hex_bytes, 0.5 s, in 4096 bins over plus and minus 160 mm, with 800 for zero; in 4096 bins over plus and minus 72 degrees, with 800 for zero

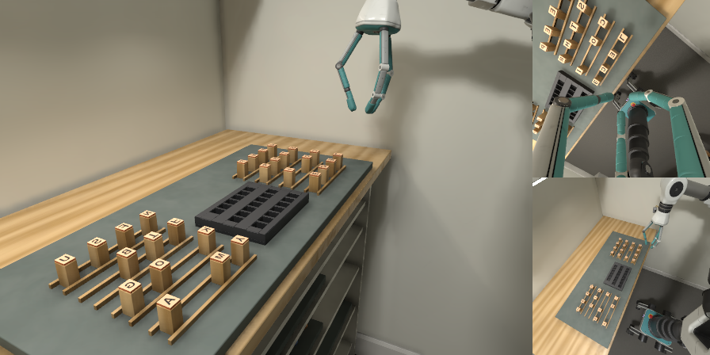R 198 145 761, -12 98 -15, 92 5 -40, 31, tips 0 -22 200, 19 11 199, -19 11 199. Base. Camera 339, 0 36 93, 100 1 0

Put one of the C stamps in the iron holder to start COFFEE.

85967A9957F17E63F6D1D800800800800800800800800800800800800
